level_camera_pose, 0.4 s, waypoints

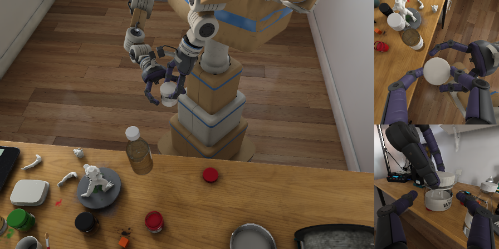R -59 662 578, 48 0 -88, -88 0 -48, 78, tips 0 -47 146, 0 48 146. L -56 619 572, -40 91 -11, -26 0 97, 45, tips 0 32 145, 0 -30 146. Camera 882, 0 82 57, 100 0 0
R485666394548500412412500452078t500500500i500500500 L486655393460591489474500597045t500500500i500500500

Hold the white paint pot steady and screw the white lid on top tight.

R485666394548500412412500452075t500501500i500498500 L487655391460591488471500596030t500465486i500549474
